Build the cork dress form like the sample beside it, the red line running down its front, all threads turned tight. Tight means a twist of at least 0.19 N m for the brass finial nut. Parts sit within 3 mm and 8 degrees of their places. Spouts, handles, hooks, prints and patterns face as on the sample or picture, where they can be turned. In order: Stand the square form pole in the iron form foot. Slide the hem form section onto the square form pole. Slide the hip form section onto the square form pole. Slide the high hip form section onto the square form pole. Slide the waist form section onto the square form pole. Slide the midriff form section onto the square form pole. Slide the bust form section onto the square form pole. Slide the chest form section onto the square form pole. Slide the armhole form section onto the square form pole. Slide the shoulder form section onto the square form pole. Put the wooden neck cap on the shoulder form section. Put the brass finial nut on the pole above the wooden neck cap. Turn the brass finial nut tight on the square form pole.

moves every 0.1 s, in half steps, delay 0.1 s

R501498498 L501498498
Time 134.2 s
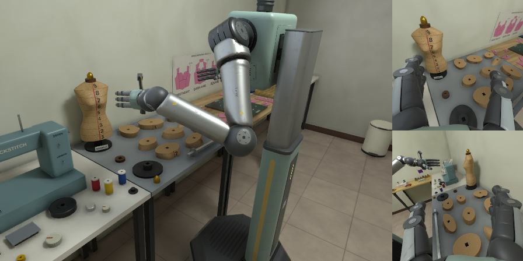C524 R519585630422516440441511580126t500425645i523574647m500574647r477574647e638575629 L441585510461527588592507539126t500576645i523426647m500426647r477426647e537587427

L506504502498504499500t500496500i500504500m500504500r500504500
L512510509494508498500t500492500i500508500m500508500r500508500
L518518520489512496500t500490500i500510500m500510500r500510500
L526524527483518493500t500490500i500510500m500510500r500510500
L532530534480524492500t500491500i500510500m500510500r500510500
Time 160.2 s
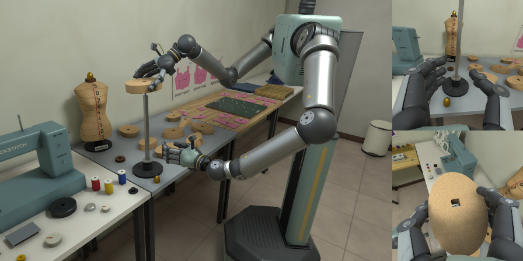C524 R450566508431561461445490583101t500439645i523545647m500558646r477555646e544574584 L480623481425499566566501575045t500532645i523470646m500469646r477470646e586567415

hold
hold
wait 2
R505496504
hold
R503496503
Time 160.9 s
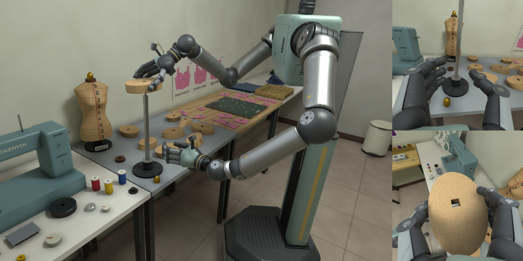C524 R450566508432562461444491582101t500439645i523545647m500558646r477555646e545575584 L480623481425499566566501575045t500532645i523470646m500469646r477470646e586567415

hold
hold
R504508501499498502500
R506518502497496503500
R505522504
R505520504
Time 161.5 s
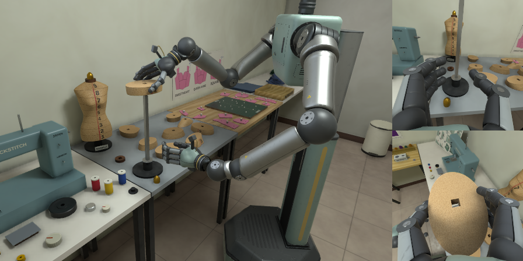C524 R451569508432560459443491582101t500439645i523545647m500558646r477555646e545576586 L480623481425499566566501575045t500532645i523470646m500469646r477470646e586567415

R504520501
R502520501
R502524501
R503530503
R503546503e500506528
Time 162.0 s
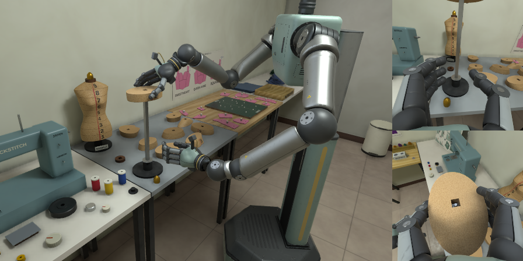C524 R451576508432560459443491582101t500439645i523545647m500558646r477555646e547578589 L480623480425499566566501575045t500532645i523470646m500469646r477470646e586567415

R504564501
R503578503
R504586501
R504592501
R502592501e508510518
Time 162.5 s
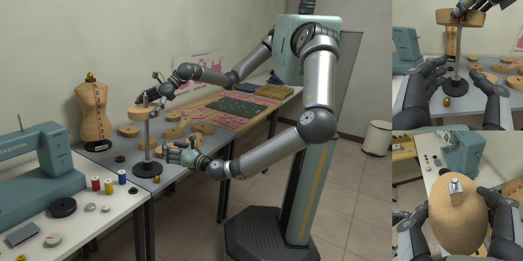C524 R451596508432560459443491582101t500439645i523545647m500558646r477555646e549582596 L480623481425499566566501575045t500532645i523470646m500469646r477470646e586567415

R504592501e506508511
R501588503e509508504
R504590501e510508496
R504588501e509506488
R504588501e509506482
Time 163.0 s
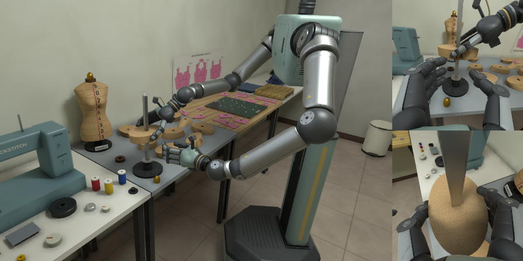C524 R451623509432560459443491582101t500439645i523545647m500558646r477555646e552585599 L480623481425499566566501575045t500532645i523470646m500469646r477470646e586567415

R502590501e508504475
R502578501e504500474
R502562501e502498473
R504546501e501498477
R504528501e498496482
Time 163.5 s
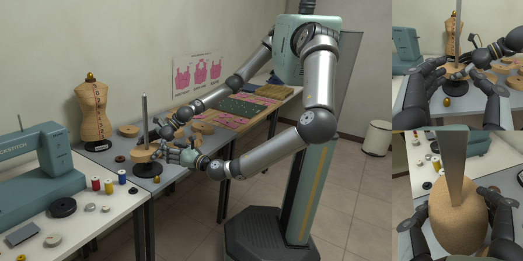C524 R450644509432560459443491582101t500439645i523545647m500558646r477555646e554586593 L480623481425499566566501575045t500532645i523470646m500469646r477470646e586567415

R504518501
R504514501
R502508501
hold
hold
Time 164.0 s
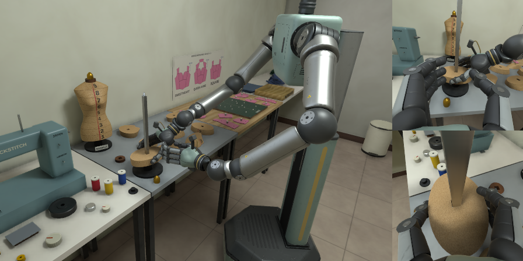C524 R450648509431560459443491582101t500439645i523545647m500558646r477556646e554586591 L480623481425499566566501575045t500532645i523470646m500469646r477470646e586567415

hold
Rt500507501m500494501r500494501
Rt500499500m500500501r500500501
Ri500501500m500501500r500501500
Rt500499500
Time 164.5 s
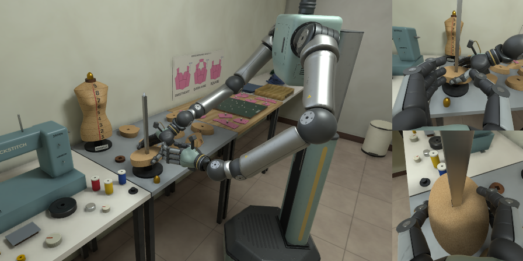C524 R450649508431560459443491582104t500438645i523545647m500560646r477557647e554586591 L480623481425499566566501575045t500532645i523470646m500469646r477470646e586568415

Rt500499500i500502500m500501500r500501500
Rt500499500i500503500r500501500
Rt500496500i500507500m500504500r500505500
Rt500494500i500514500m500507500r500507500
Rt500493500i500518499m500509500r500509500
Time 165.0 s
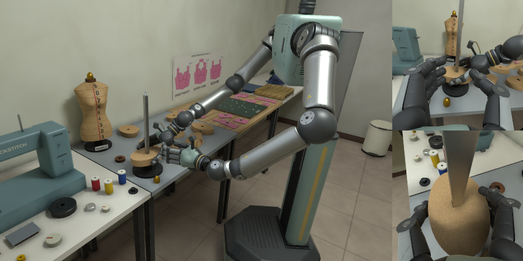C524 R450649508431560459443491582110t500435645i523550647m500563646r477561647e554586591 L480623481425499566566501575045t500532645i523470646m500469646r477470646e586567415

Rt500493500i500515500m500508501r500509500
Rt500496500i500511499m500504500r500505500
hold
Rm500498500
Rm500498500
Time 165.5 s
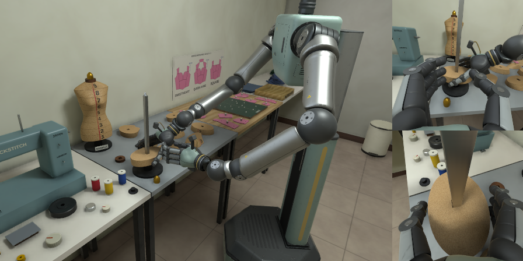C524 R450649508431560459443491582126t500428645i523569647m500571647r477570647e554586591 L480623481425499566566501575045t500532645i523470646m500469646r477470646e586567415

Ri500501500
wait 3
R504496501t500501500
hold
R509492506
R518480514
R530466523
R541456532
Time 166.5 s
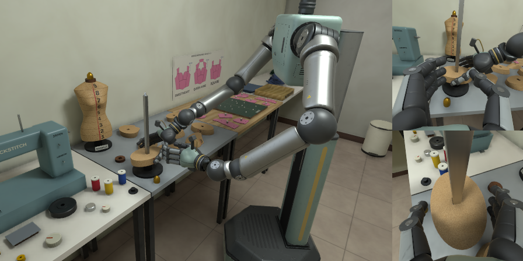C524 R453646510431560459443491582123t500429645i523570646m500570647r477570647e555587594 L480623480425499566566501575045t500532645i523470646m500469646r477470646e586567415

R547456545503504499500
R552466564507510492500e527518567
R551480578511514489500e527514562
R549494586512518487500e532514554
R548502590512522486500e533512548
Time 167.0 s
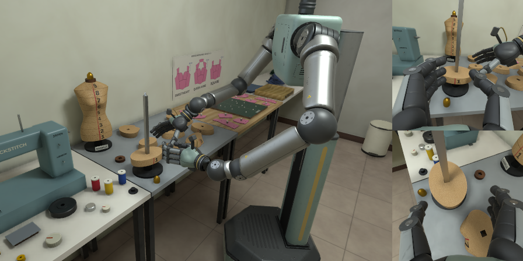C524 R466638526432566468449489585123t500429645i523570646m500570647r477570647e563593612 L480623481425499566566501575045t500532645i523470646m500469646r477470646e586568415

R552506592510524487500e535510548
R552506590509524488500e536508549
R552508590508524490500e536504551
R555510589505526493500e533498556
R558514586501526496500e529490563
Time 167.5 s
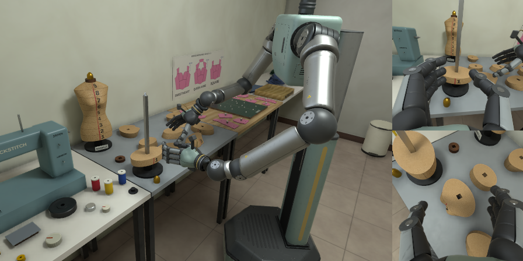C524 R480640551435575488468486594123t500429645i523570646m500570647r477570647e574596626 L480623481425499566566501575045t500532645i523470646m500469646r477470646e586568415

R560516586501526498500e521480571
R561518585499526502500
R560516582500528506500
R557518583500528506500
R554516586499526508500
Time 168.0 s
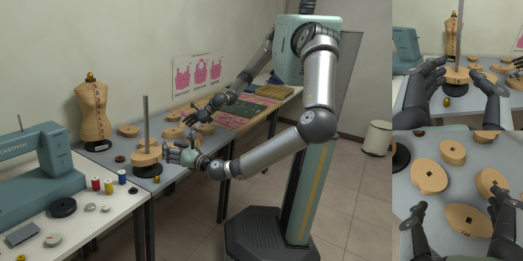C524 R496644574433574505492487599123t500429645i523570646m500570647r477570647e578589646 L480623481425499566566501575045t500532645i523470646m500469646r477470646e586568415

R555516589499526508500
R550514591499526508500e483468527
R547514594500526511500
R541512592500526511500
R539512591500526511500
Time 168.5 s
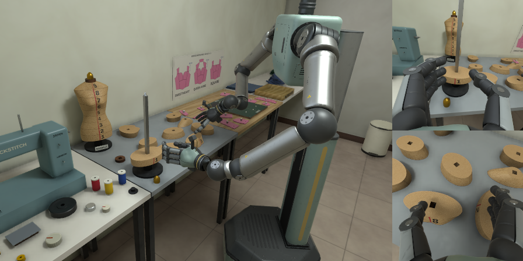C524 R510648599430568520517489598123t500429645i523570646m500570647r477570647e575579657 L480623481425499566566501575045t500532645i523470646m500469646r477470646e586568415

R535510589502524512500e552512514
R532508582503522510500e568516514
R526508569501518507500e562512512
R517506550501512507500e546508508
R509502532502508505500e529506503
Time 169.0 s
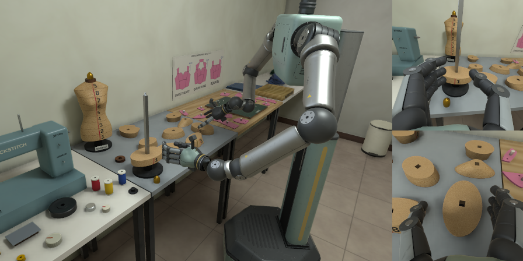C524 R518651621429562534536490593123t500429645i523570646m500570647r477570647e588581661 L480623481425499566566501575045t500532645i523470646m500469646r477470646e586568415

R506500513e511504500
Re503502499
hold
hold
hold
hold
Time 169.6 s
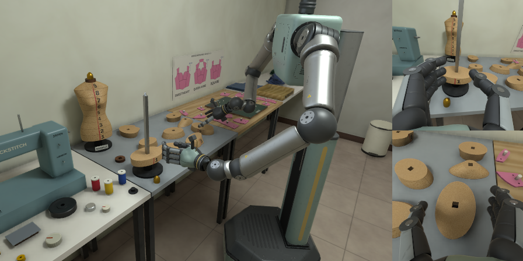C524 R519651623429561536538490592123t500429645i523570646m500570647r477570647e592582662 L480623481425499566566501575045t500532645i523470646m500469646r477470646e586568415

R501500498
hold
R501500498
hold
hold
R491510505t500502500i500498500m500498500r500498500e507500503
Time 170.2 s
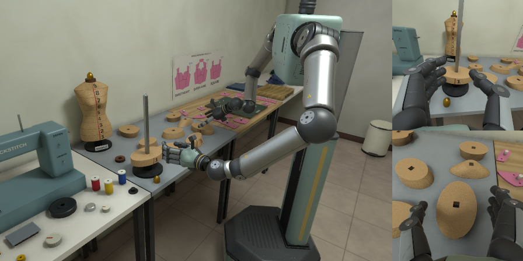C524 R519651623429561536538490592123t500429645i523570646m500570647r477570647e592582661 L480623481425499566566501575045t500532645i523470646m500469646r477470646e586568415

R483522510498500499500t500503501i500498501e514502503
R487532510t500510503i500495502m500495502r500495502
R496538505t500501500i500499500m500499500r500499500
R498534499t500505502i500497501m500497501r500497501
R501524498t500510502i500495501m500495501r500494501
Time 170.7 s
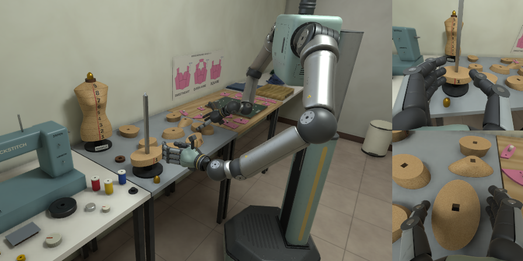C524 R516658625430561536539491592114t500434646i523566648m500566648r477567648e594583661 L480623481425499566566501575045t500532645i523470646m500469646r477470646e586568415

R502512501t500498499i500501499m500501499r500501499
Rt500494498m500503499
hold
hold
Rt500503499i500497500m500497500r500497500
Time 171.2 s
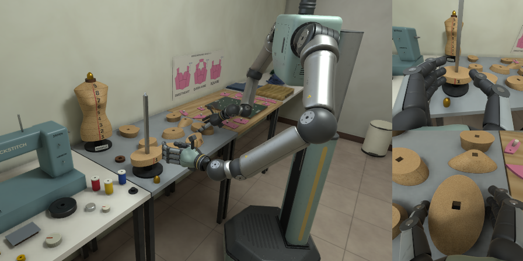C524 R515661624430561536538491592117t500432646i523567647m500567647r477567647e595584660 L480623481425499566566501575045t500532645i523470646m500469646r477470646e586568415

Rt500507499i500493500m500493500r500493500
Rt500510500i500491500m500490500r500490500
Rt500510500i500490500m500490500r500489500
Ri500490500m500490500r500495500
Rt500496500i500495500m500501500r500501500
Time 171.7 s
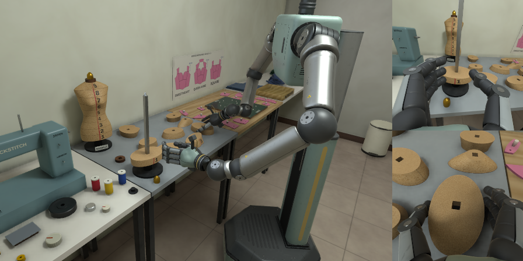C524 R515661624430561536538491592100t500440645i523556647m500557647r477557646e595584660 L480623481425499566566501575045t500532645i523470646m500469646r477470646e586568415

Ri500501500m500501500r500499500
Rt500507501i500498500m500496500r500495500
Rt500519502i500491501m500489501r500488501
Rt500526501i500487500m500486501r500485501
R502490501m500486501r500485501
R502476501t500524499i500492499m500482500r500481500
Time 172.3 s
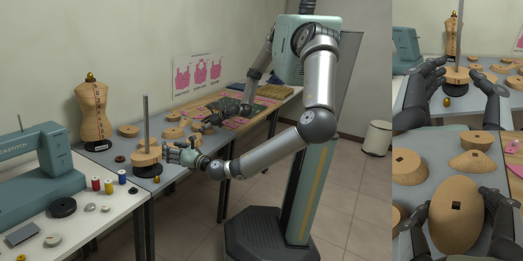C524 R515661624430561536538491592098t500441646i523546647m500557647r477557646e595584660 L480623481425499566566501575045t500532645i523470646m500469646r477470646e586568415

R499460497500500500500t500523500i500496500
R496446494500498500500t500522500e487486510
R480438481500494500500
R459440462500488500500 L502498501
R442448447500482500500t500519501i500501500m500482501r500481501
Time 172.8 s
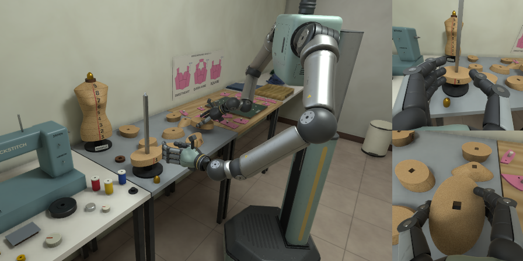C524 R513650622429562534536491593097t500442645i523539647m500557646r477557646e592581662 L480623481425499566566501575045t500532645i523470646m500469646r477470646e586568415

R433458437500480500500t500518501i500502500m500483501r500482501
R430464433499478502500t500516501i500503500m500484501r500483501e462494491
R430466433499476502500e464492492
R430466433500476500500t500515501m500485501e471496491
R430464431498476499500t500516501e478504485
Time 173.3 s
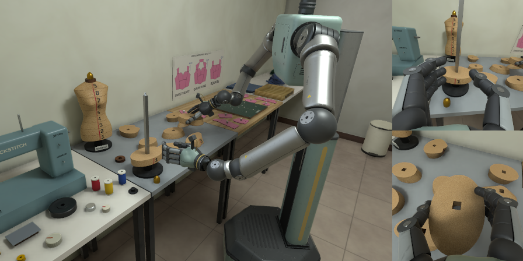C524 R495639605424561520518490598098t500442645i523541647m500557646r477557646e583580660 L480623481425499566566501575045t500532645i523470646m500469646r477470646e586568415

R430462433498476499500e480510479
R432462434500476500500t500518501m500484501e481514473
R431458436500476500500e477518465
R431458436498476499500e474518457
R431456436498476499500e468518451
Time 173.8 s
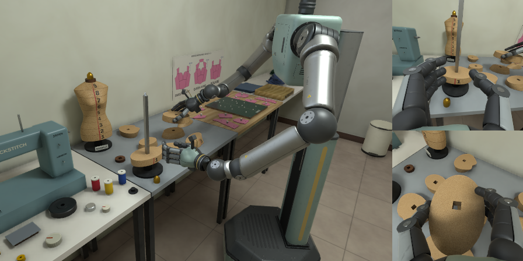C524 R475629586422562504497490599098t500442645i523541647m500557646r477557646e576583653 L480623481425499566566501575045t500532645i523470646m500469646r477470646e586568415

R435454437500476500500i500499500m500483501r500482501e462514448
R435452437500474500500e455508445
R433448437499474502500e448500442
R436446440498474499500e444492441
R439442441498474499500e439484441
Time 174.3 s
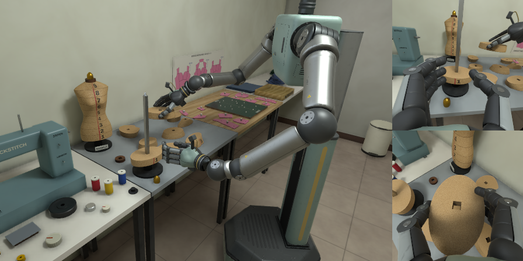C524 R455617568423562486474490596098t500442645i523541647m500557646r477557646e565586639 L480623481425499566566501575045t500532645i523470646m500469646r477470646e586567415

R441436442500474500500e435474442
R444434445500474500500e434464444
R447424449500474500500e433454447
R454416454500474500500e432444449
R464412455500474500500e437438453
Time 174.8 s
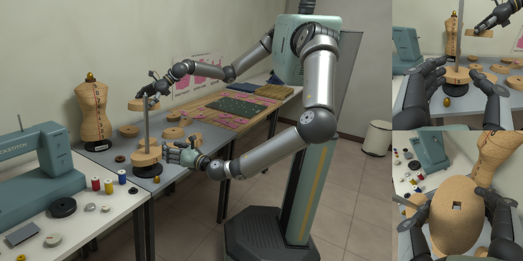C524 R438600551429563467451491587098t500442645i523541647m500557646r477557646e548578624 L480623481425499566566501575045t500532645i523470646m500469646r477470646e586567415

R471410454500474500500e441432455
R484412448500474500500e447432455
R497414438500474500500e454434454
R513424430500478500500e465444454
R529434423499480502500
